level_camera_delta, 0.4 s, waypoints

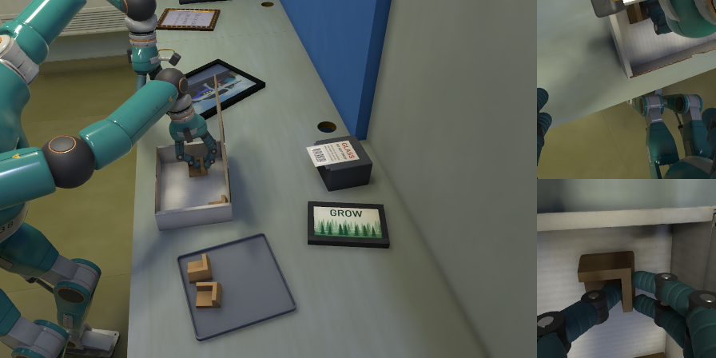R -179 745 858, 17 99 2, 97 -17 17, 8, tips 0 -13 145, 12 13 146, -12 13 146. L -295 613 928, -3 98 -17, -17 -17 -97, 126, tips 0 75 145, 12 -74 147, -12 -74 147. Base. Camera 787, -1 69 73, 100 1 0

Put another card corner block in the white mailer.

R471488487500500506511t500494500i500505500m500505500
